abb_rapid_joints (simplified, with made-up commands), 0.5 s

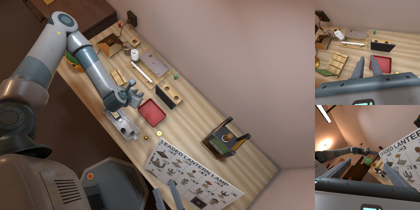R joints -15 17 3 121 -73 76 -15, 366 -83 1093, 13 99 4, 51 -3 -86, 128. L joints 61 62 -103 139 -160 92 118, 462 364 1001, 49 30 -82, 53 -85 1, 24. Torso joints 912. Base. Camera 334 -28 1927, 19 29 -94, 89 -46 3
T_ROB_R: MoveAbsJ [-14.7,16.9,3.1,120.7,-73.5,76.0,-15.4], v10, fine, tool0;
T_ROB_R: g_MoveTo 128.0;
T_ROB_L: MoveAbsJ [61.4,62.0,-102.9,138.6,-160.2,92.3,118.2], v10, fine, tool0;
T_ROB_L: g_MoveTo 24.5;
Set_torso [912.4];
Set_base [0.0,0.0,0.0];

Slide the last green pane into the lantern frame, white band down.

T_ROB_L: MoveAbsJ [56.7,69.3,-101.3,137.2,-155.4,95.6,135.8], v200, fine, tool0;
Set_base [-0.1,0.1,0.0];
